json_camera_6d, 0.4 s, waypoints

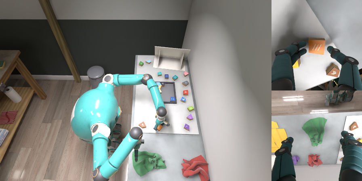R 6 373 1159, 2 60 80, 4 -80 60, 126, tips 0 -75 146, 12 74 147, -12 74 147. L 194 295 1480, 3 60 80, -68 60 -43, 57, tips 0 38 145, 12 -36 147, -12 -36 146. Base. Camera 1412, -2 -60 -80
{"right": {"position": [0.006, 0.373, 1.159], "rotation": [-0.999, -0.020, 0.037, 0.038, -0.801, 0.597], "gripper": 0.126, "thumb": [0.000, -0.075, 0.146], "index": [0.012, 0.074, 0.147], "middle": [-0.012, 0.074, 0.147]}, "left": {"position": [0.194, 0.295, 1.480], "rotation": [0.736, 0.532, -0.419, -0.677, 0.601, -0.426], "gripper": 0.057, "thumb": [0.000, 0.038, 0.145], "index": [0.012, -0.036, 0.147], "middle": [-0.012, -0.036, 0.146]}, "base": [0.000, 0.000, 0.000]}

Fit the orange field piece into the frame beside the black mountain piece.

{"right": {"position": [0.006, 0.373, 1.159], "rotation": [-0.999, -0.020, 0.038, 0.038, -0.801, 0.598], "gripper": 0.126, "thumb": [0.000, -0.075, 0.146], "index": [0.012, 0.074, 0.147], "middle": [-0.012, 0.074, 0.147]}, "left": {"position": [0.194, 0.300, 1.488], "rotation": [0.736, 0.532, -0.419, -0.677, 0.601, -0.425], "gripper": 0.042, "thumb": [0.000, 0.028, 0.145], "index": [0.012, -0.028, 0.147], "middle": [-0.012, -0.028, 0.147]}, "base": [0.000, 0.000, 0.000]}
